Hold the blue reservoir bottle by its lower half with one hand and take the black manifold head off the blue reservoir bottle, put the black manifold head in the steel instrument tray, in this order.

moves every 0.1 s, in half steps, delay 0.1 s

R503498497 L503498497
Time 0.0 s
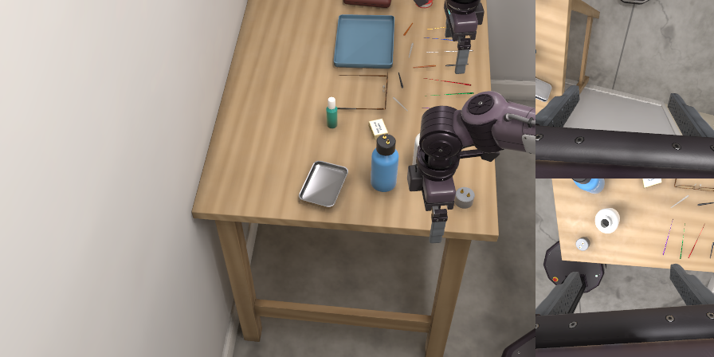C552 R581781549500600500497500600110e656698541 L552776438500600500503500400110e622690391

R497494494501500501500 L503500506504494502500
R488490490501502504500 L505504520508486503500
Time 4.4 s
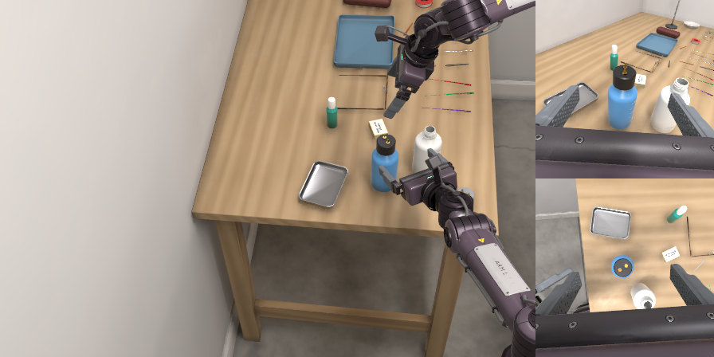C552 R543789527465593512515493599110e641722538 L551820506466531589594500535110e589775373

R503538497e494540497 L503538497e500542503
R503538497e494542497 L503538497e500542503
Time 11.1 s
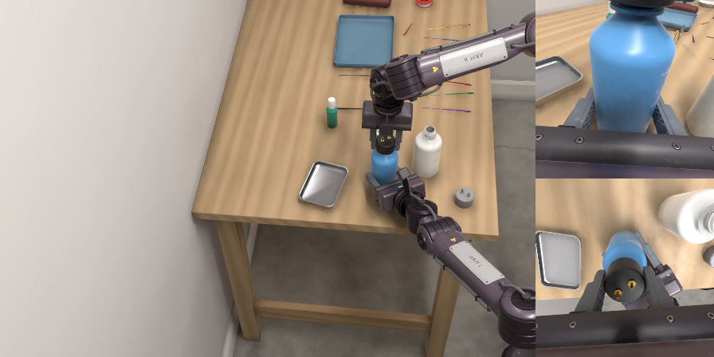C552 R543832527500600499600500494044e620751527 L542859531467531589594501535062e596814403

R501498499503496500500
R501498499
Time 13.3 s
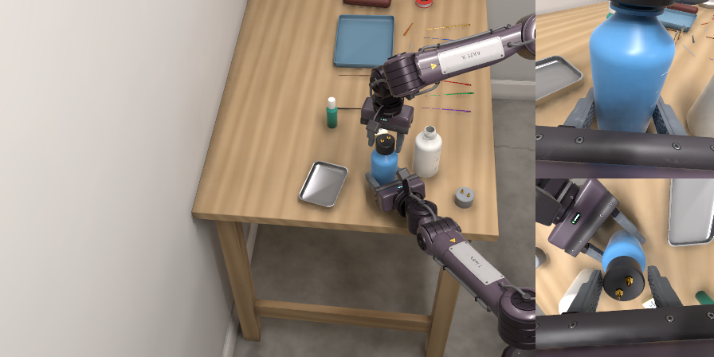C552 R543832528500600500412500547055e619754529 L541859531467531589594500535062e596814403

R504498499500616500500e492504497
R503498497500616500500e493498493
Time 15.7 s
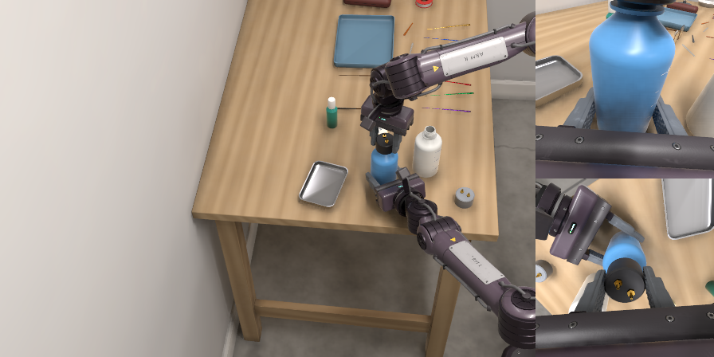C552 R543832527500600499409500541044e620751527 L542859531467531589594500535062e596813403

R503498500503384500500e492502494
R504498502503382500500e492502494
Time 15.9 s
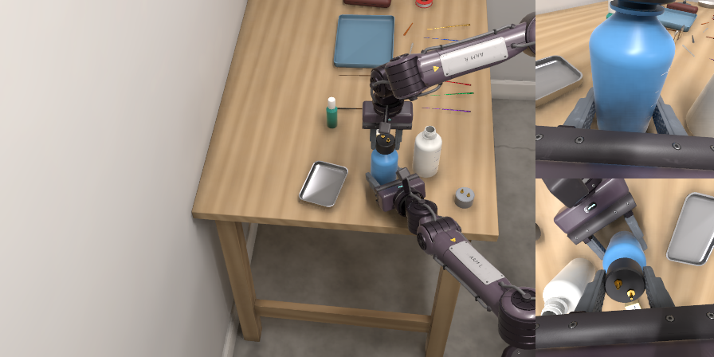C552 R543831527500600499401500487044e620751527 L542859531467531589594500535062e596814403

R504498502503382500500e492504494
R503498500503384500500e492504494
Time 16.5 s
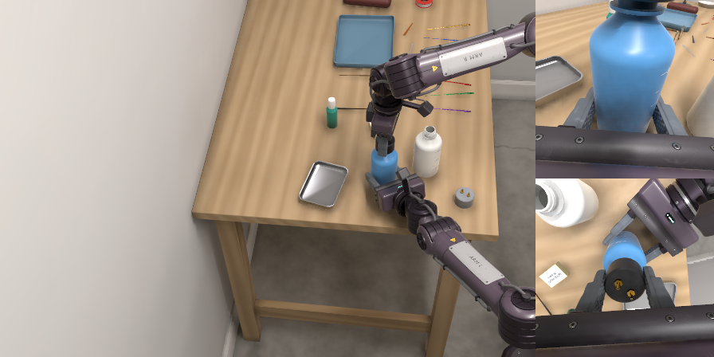C552 R543831527500600499489499401044e620751526 L541859531467531589594500535062e596814403

R503498500501382501500e493504496
R503498500501384501500e493502496
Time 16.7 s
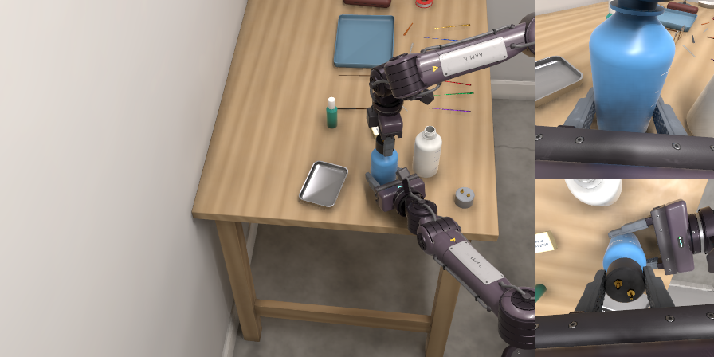C552 R543831527500600499523499403044e620751526 L541859531467531589594500535062e596814403

R503498500501384501500e492502497
R503498500501384501500e492504497
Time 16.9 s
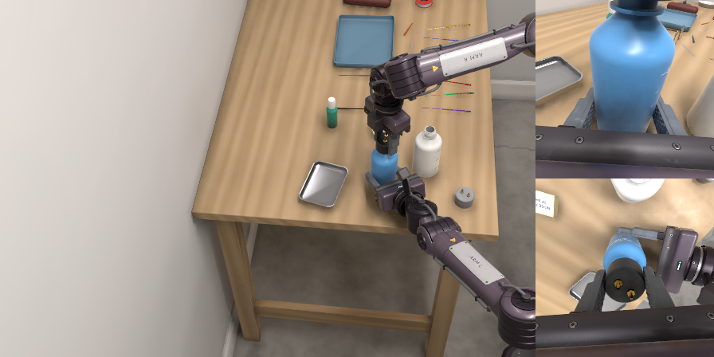C552 R543831527500600499562499422044e620751526 L541859531467531589594500535062e596814403

R501498499501384501500e492504497
R501498499501392501513e493502496
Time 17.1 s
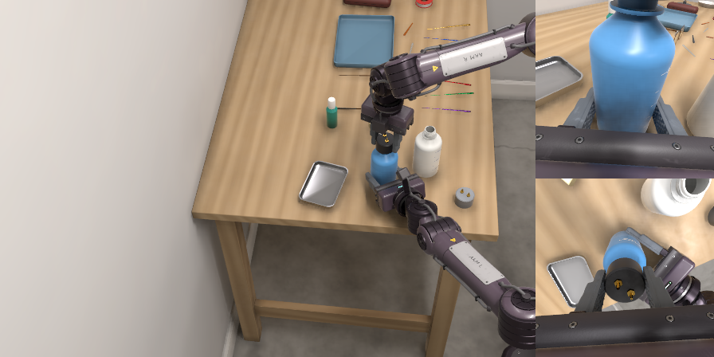C552 R543831528500600499594499466044e620751526 L542859531466531589594500535062e596814403

R501498499501432501500
hold
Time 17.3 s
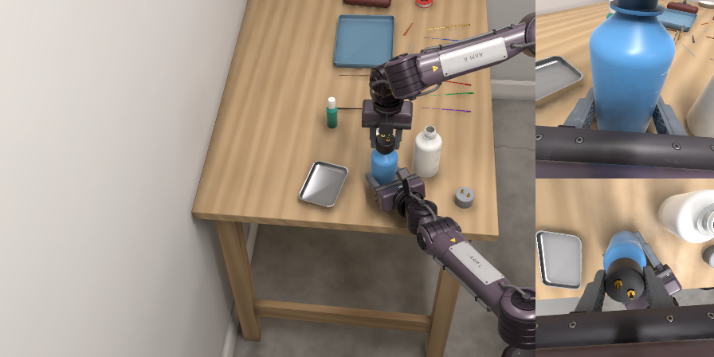C552 R543831528500600500600500492044e620751526 L541859531467531589594500535062e596814403

hold
hold
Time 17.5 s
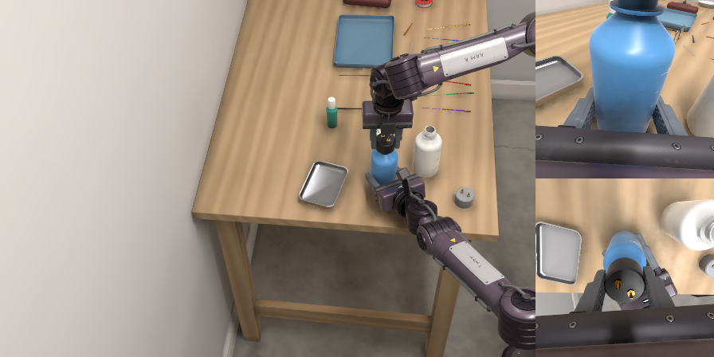C552 R543831528500600500600500496046e620751526 L541859531467531589594500535062e596814403

hold
R503498497500502500500
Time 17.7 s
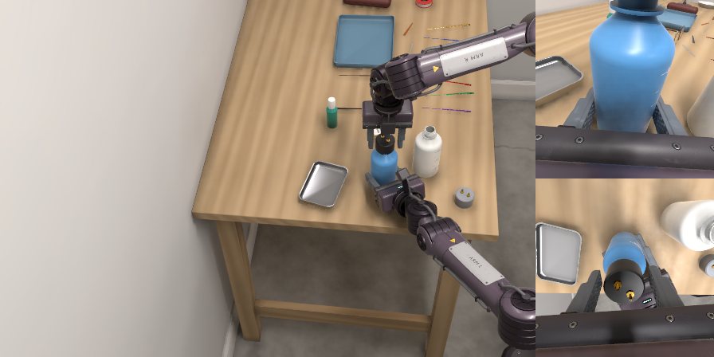C552 R543831528500600500600500496057e620751526 L541859531467531589594500535062e596814403

R503498497493514501500
R502496496486530502500
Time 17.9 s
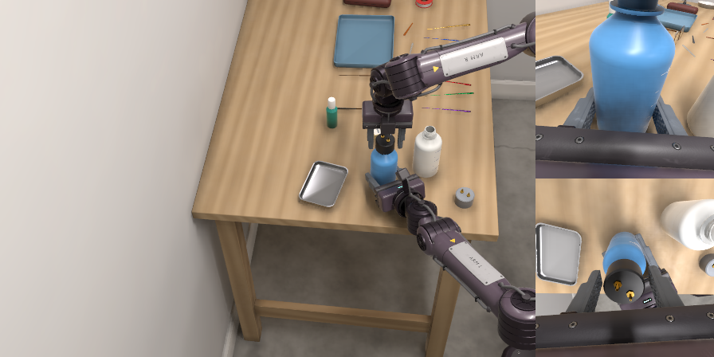C552 R543831528500600499600500494057e620751526 L541859531467531589594500535062e596814403

R503496497477550505500
R502496496470564509500e530546570
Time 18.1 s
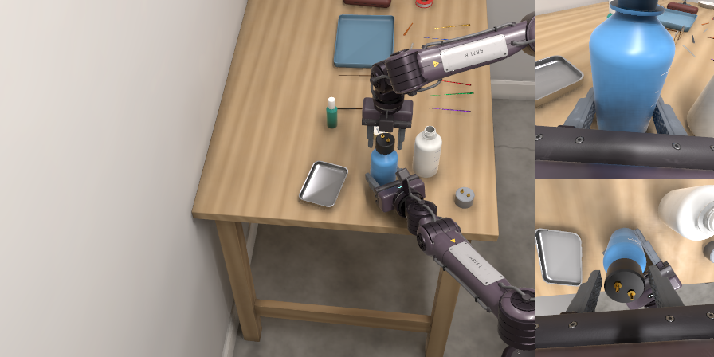C552 R543831527497599490596500473057e622754532 L541859531467531589594500535062e596814403

R501496499470568515500
R501496499471568519500
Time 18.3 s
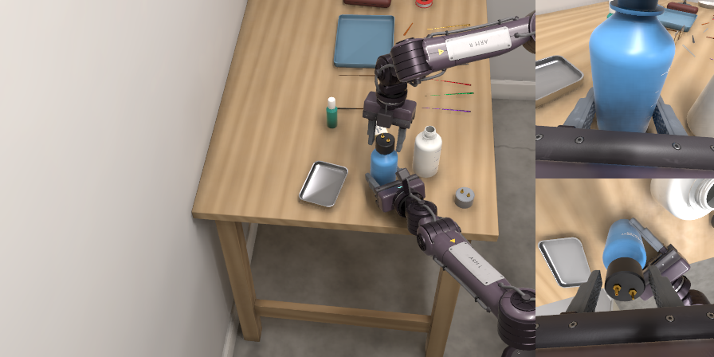C552 R543831527491598482589500455057e625757536 L541859531467531589594500535062e596814403

R499494496474568522500
R500494497477568525500
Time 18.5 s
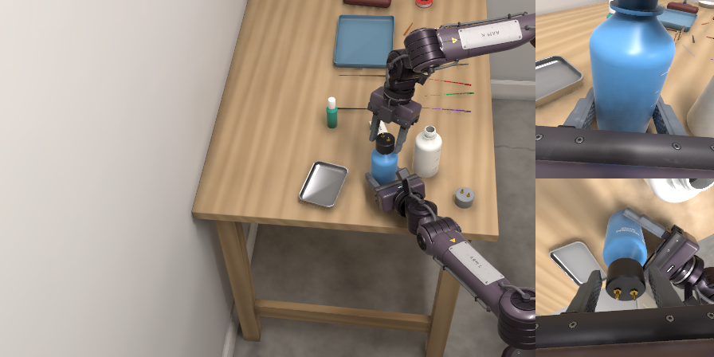C552 R542830527474593475570500428057e636767550 L541859531467531589594500535062e596814403

R500494497482556522500
R500496497488540517460
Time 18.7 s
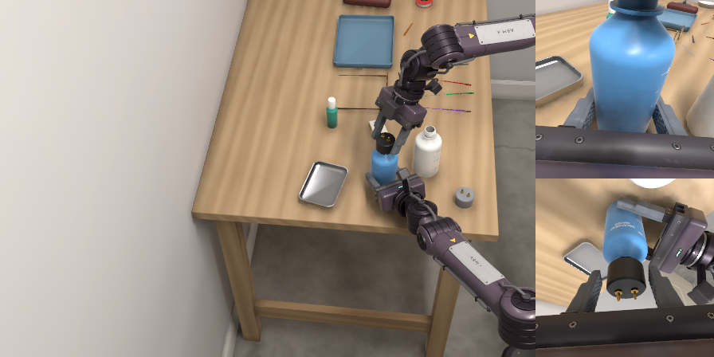C552 R542830527463590475555500417057e641772554 L542859531467531589594500535062e596814403

R500498497495520510460
R503498497500506503460
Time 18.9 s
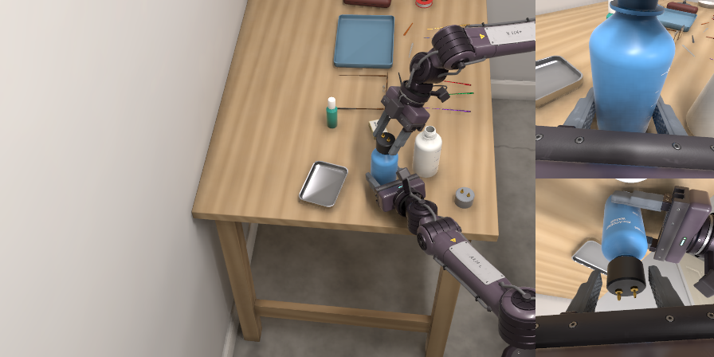C552 R542830527456587477545499410057e645778557 L542859531467531589594500535062e596814403

R503498497
hold
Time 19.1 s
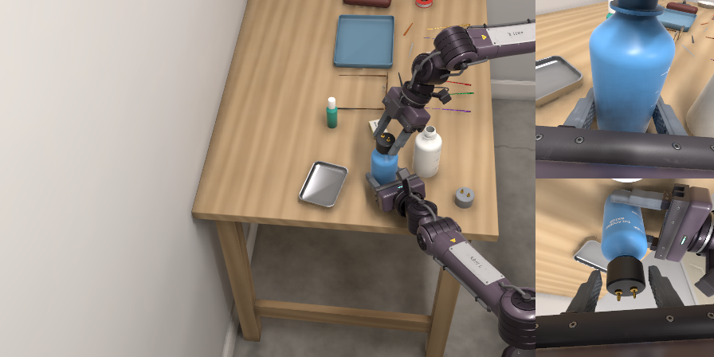C552 R542830527455586478544500410050e646779558 L542859531467531589594500535062e596814403

R501498499500500500460
R501498499500500500490
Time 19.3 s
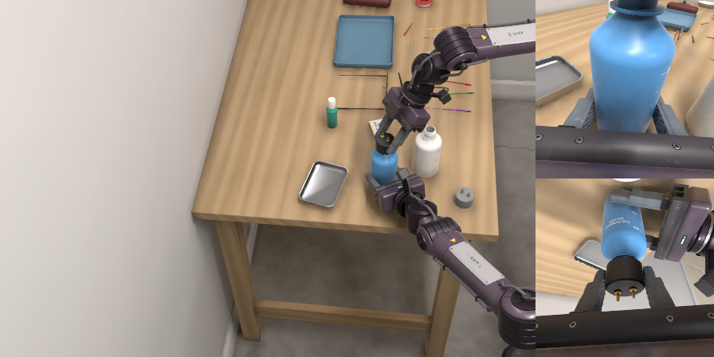C552 R542830527455587478544500410044e646779558 L541859531467531589594500535062e596814403

R501498499500500500490
R501498499500500500490
R503494500
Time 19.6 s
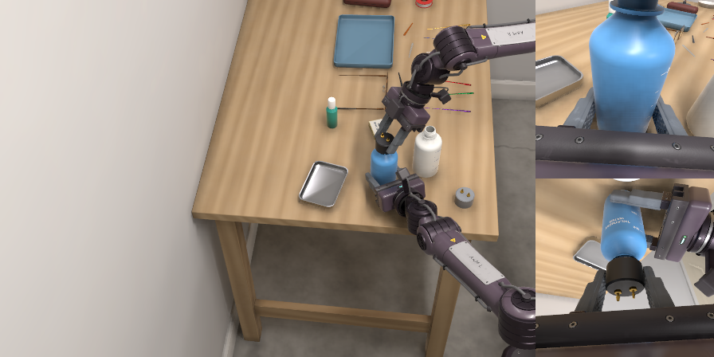C552 R542830527455587478544499410044e646779558 L541859531467531589594500535062e596814403

R503492500
R501490499
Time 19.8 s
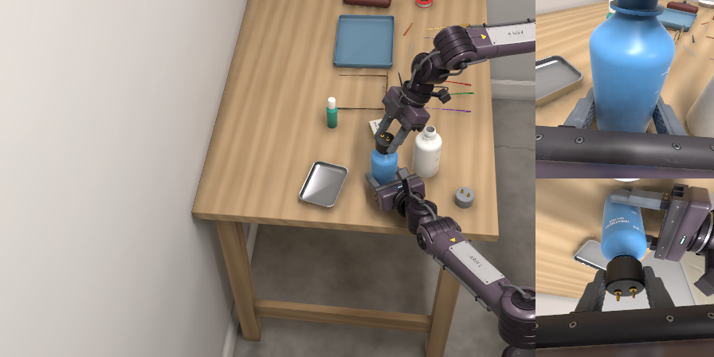C552 R542829527455587478544499410044e646778558 L541859531467531589594500535062e596814403

R503488497
hold
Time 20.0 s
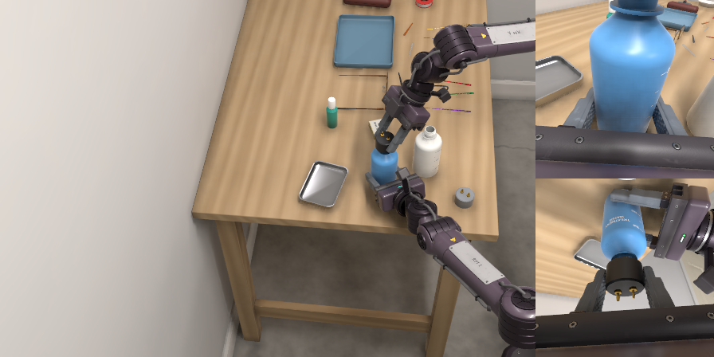C552 R542828527455587478544499410044e646778558 L541859531467531589594500535062e596814403

hold
R501498499
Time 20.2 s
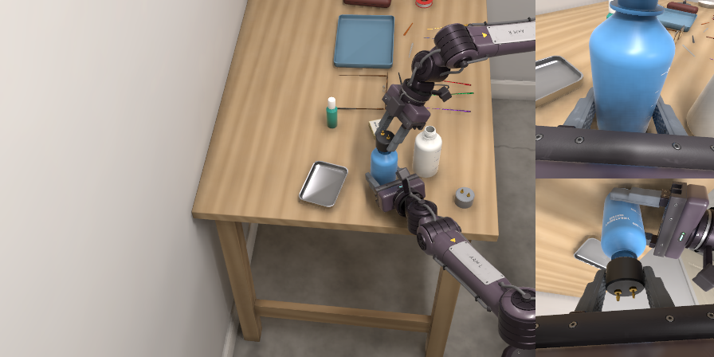C552 R542828527455587478544499410044e646778557 L541859531467531589594500535062e596814403

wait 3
R501494499501500501500
R501486499503500506500
R501476499507500516500
